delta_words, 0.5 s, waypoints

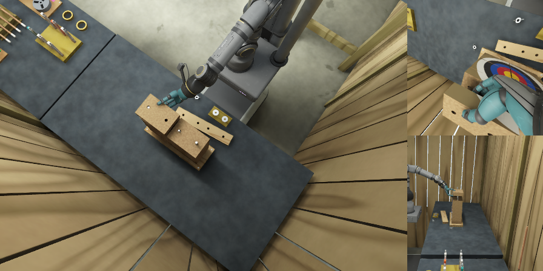R -160 979 309, -89 -3 -46, -2 100 -1, 28, tips 13 18 104, 18 58 105, 4 59 105. Base. Camera 1296, 0 98 19, 100 0 0

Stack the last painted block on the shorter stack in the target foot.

R right 4 down 11 away 5 tipaway 0 close 15t501511497i500493498m500496498 B500500500
